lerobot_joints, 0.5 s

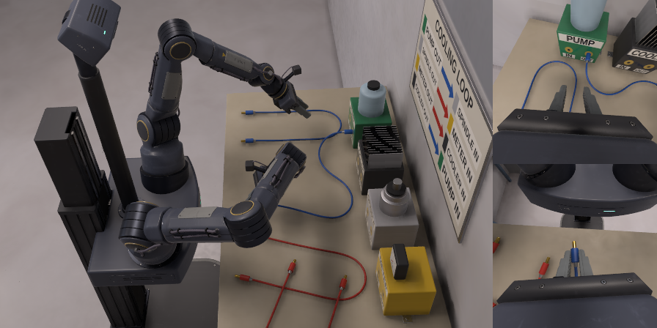R joints 11 62 56 94 -37 94 57, 341 -39 65, -57 -5 -82, -14 99 3, 14. L joints -48 29 -69 113 -129 -14 -52, 534 300 136, 64 9 -76, 13 -99 0, 32. Torso joints 487. Base. Camera 415 -1143 1386, -4 69 -72, 100 0 -6
{"right_j1.pos": 10.9, "right_j2.pos": 61.5, "right_j3.pos": 55.7, "right_j4.pos": 93.5, "right_j5.pos": -36.6, "right_j6.pos": 93.8, "right_j7.pos": 56.7, "right_grip.pos": 13, "left_j1.pos": -48.3, "left_j2.pos": 28.6, "left_j3.pos": -68.8, "left_j4.pos": 113.2, "left_j5.pos": -128.6, "left_j6.pos": -14.1, "left_j7.pos": -52.1, "left_grip.pos": 29, "t1.pos": 486.7, "forward.pos": 0.0, "left.pos": 0.0, "turn_left.pos": 0.0}

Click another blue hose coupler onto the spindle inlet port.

{"right_j1.pos": 7.7, "right_j2.pos": 60.0, "right_j3.pos": 58.5, "right_j4.pos": 93.0, "right_j5.pos": -45.3, "right_j6.pos": 98.5, "right_j7.pos": 41.2, "right_grip.pos": 0, "left_j1.pos": -48.3, "left_j2.pos": 28.6, "left_j3.pos": -68.8, "left_j4.pos": 113.1, "left_j5.pos": -128.6, "left_j6.pos": -14.1, "left_j7.pos": -52.1, "left_grip.pos": 29, "t1.pos": 486.8, "forward.pos": 0.0, "left.pos": 0.0, "turn_left.pos": 0.0}
